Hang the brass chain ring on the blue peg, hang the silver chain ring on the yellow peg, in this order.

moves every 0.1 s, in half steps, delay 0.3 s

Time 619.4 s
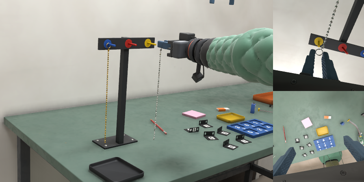C514 R593504663500600500584500555110e715467627 L522538543438500579421503438017e567522376

L480494527
L482494527
L486496524
L488498519
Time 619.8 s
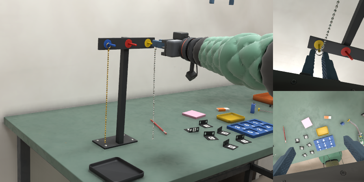C514 R593504663500600500584500555110e715467627 L517538549438500579421503438017e562526381

L494500510
L500500504
hold
L503496499
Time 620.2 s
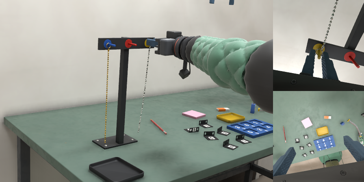C514 R593504663500600500584500555110e715467627 L513538554438500579421503438017e559530385

hold
hold
hold
hold
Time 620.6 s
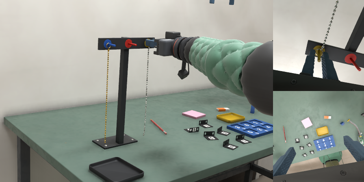C514 R593504663500600500584500555110e715467627 L513539554438500579421503438017e559530385

hold
L504496500500500500519
hold
L503496499
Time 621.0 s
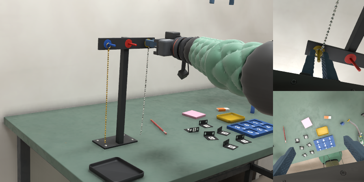C514 R593504663500600500584500555110e715467627 L513539554438500579421503438017e559530385

hold
hold
hold
hold
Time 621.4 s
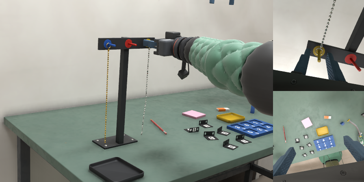C514 R593504663500600500584500555110e715467627 L513539554438500579421503438036e559530385

hold
L504494500
hold
hold
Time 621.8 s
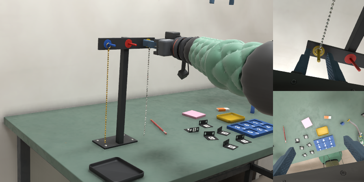C514 R593504663500600500584500555110e715467627 L513539554438500579421503438036e559530385

L504496500
hold
L506496496
L515496485
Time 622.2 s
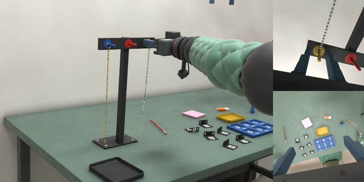C514 R593504663500600500584500555110e715467627 L513538554438500579421503438036e559530385

L528496468
L545496447
L554496431
L560496423
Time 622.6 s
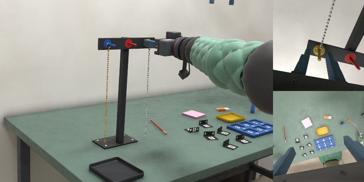C514 R593504663500600500584500555110e715467627 L515539552438500579422503438036e561527382

L554496431
L539498453
L523498475
hold
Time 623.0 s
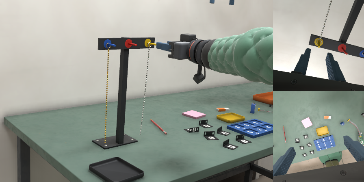C514 R594504663500600500584500555110e715467627 L526538538438500578422503438036e574516369

hold
R504496500
hold
L505494498
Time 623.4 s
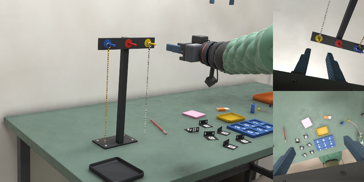C514 R593504663500600500584500555110e714468627 L530539533438500579422503438036e577514366

hold
hold
L503496499
hold
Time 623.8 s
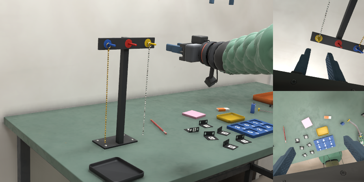C514 R593504663500600500584500555110e715467627 L530538533438500579422503438036e577514366

hold
hold
hold
hold
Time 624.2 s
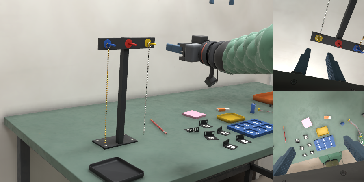C514 R593504663500600500584500555110e715468627 L530538533438500579421503438036e577514366

hold
hold
hold
hold
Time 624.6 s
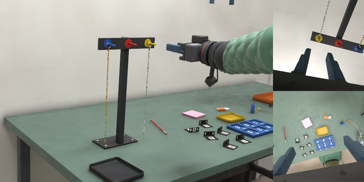C514 R593504663500600500584500555110e715468627 L530538533438500579421503438036e577514366

hold
hold
hold
hold
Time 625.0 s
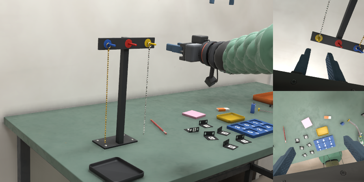C514 R593504663500600500584500555110e715468627 L530538533438500579421503438036e577514366

done
